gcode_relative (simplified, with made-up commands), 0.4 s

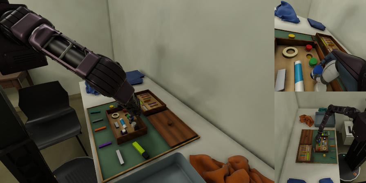R 376 -294 56, -9 24 -97, 93 37 0, 13, tips 13 21 105, 13 55 106, 6 37 53, -8 34 48, -18 34 44. Base. Camera -45 -729 573, 64 59 -49, 66 -75 -3

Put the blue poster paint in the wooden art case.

G91 G1 X-0.9 Y-0.2 Z-9.0 A0.0 B0.0 C0.0 S0.0
